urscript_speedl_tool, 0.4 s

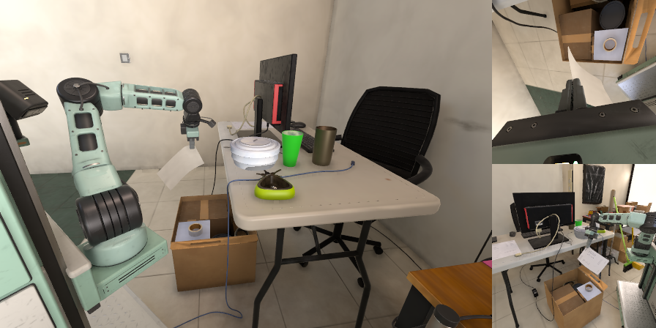R -239 307 944, -15 91 38, 27 41 -87, 2. Camera 1082, 1 38 92, 100 -2 0

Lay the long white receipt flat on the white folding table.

speedl(in_tool([0.037, 0.026, -0.278, 0.02, -0.03, -0.01]), a=5)
rq_move(255)
